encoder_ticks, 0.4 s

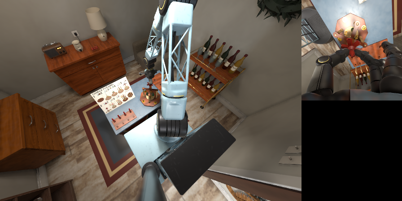R joints 36 39 15 121 -25 22 25, 561 -216 331, 0 -1 -100, 91 -42 1, 10, tips 0 -18 175, 30 94 176, 0 16 177, -30 103 173. Torso joints 757. Camera -6 166 1150, 40 -28 -87, -57 -82 0
2452,2491,2215,3429,1759,2301,2330,10,0,-18,175,30,94,176,0,16,177,-30,103,173,757

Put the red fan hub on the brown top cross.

2436,2494,2196,3441,1747,2269,2342,0,0,7,162,30,94,176,0,-23,155,-30,108,170,757
